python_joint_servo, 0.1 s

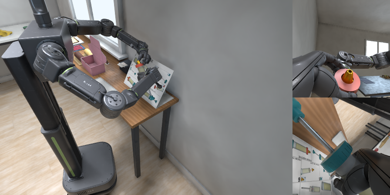R joints 54 38 -62 87 -67 65 10, 530 -40 1128, 46 82 -34, -84 28 -47, 0, tips 13 31 101, 17 47 103, 4 35 98, -10 41 101, -23 54 91. L joints 79 31 -102 74 9 56 110, 500 -23 1215, -54 -72 -43, -45 69 -57, 50, tips 15 -7 104, 21 -70 105, 5 -70 105, -8 -36 47, -18 -35 43. Torso joints 930. Base. Camera 283 -918 1725, 21 74 -64, 96 -27 0
right.servo_j([0.937, 0.662, -1.075, 1.524, -1.175, 1.133, 0.167])
right.gripper.move(0.000)
right.move_thumb(0.013, 0.031, 0.101)
right.move_index(0.017, 0.047, 0.103)
right.move_middle(0.004, 0.035, 0.098)
right.move_ring(-0.010, 0.041, 0.101)
right.move_little(-0.023, 0.054, 0.091)
left.servo_j([1.379, 0.536, -1.785, 1.293, 0.157, 0.985, 1.926])
left.gripper.move(0.050)
left.move_thumb(0.015, -0.007, 0.104)
left.move_index(0.021, -0.070, 0.105)
left.move_middle(0.005, -0.070, 0.105)
left.move_ring(-0.008, -0.036, 0.047)
left.move_little(-0.018, -0.035, 0.043)
torso.move(0.930)
base.move(0.000, 0.000, 0.000)

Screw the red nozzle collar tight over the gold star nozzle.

right.servo_j([0.936, 0.664, -1.073, 1.526, -1.172, 1.135, 0.163])
right.move_thumb(0.012, 0.051, 0.093)
right.move_index(0.017, 0.038, 0.101)
right.move_middle(0.004, 0.032, 0.096)
right.move_ring(-0.010, 0.040, 0.101)
right.move_little(-0.023, 0.053, 0.091)
left.servo_j([1.388, 0.521, -1.791, 1.277, 0.140, 1.008, 1.930])
left.gripper.move(0.054)
left.move_thumb(0.015, -0.004, 0.104)
left.move_index(0.020, -0.072, 0.105)
left.move_middle(0.005, -0.073, 0.105)
left.move_ring(-0.009, -0.036, 0.047)
base.move(0.000, 0.000, -0.001)
